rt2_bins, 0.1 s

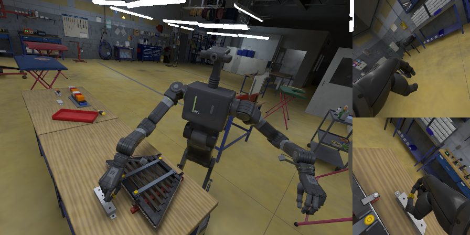R 653 -162 935, 5 1 -100, 99 13 5, 4, tips 18 33 106, 18 59 108, 7 45 63, -10 42 56, -22 42 51. L 333 565 1042, 36 9 -93, -90 -24 -37, 23, tips 16 -28 125, 24 -65 126, 6 -65 125, -10 -40 66, -22 -39 60. Base. Camera 1014 218 1587, -84 -35 -43, -44 88 15

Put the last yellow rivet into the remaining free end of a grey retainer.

0 117 132 132 129 120 141 255 128 128 128 128 128 128 128 128 128 128 128 128 128 128 128 128 128 128 128 128 128 195 128 128 128 128 128 128 128 128 128 128 128 128 128 128 128 128 128 128
